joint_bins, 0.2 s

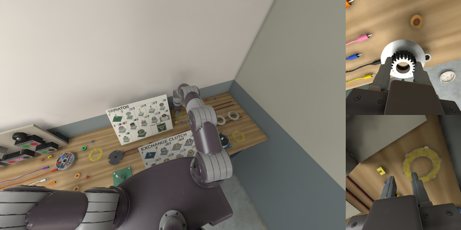R joints 9 69 22 48 1 40 -80, 563 -263 924, 0 1 -100, 95 -32 0, 33. L joints 69 49 33 76 0 22 -99, 208 580 944, 0 0 -100, -50 -87 0, 45. Torso joints 890. Base. Camera 10 -22 1755, 54 -20 -82, -34 -94 0

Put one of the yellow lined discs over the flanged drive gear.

127 146 121 114 127 130 153 89 128 128 128 128 128 128 128 90 128 128 128 128
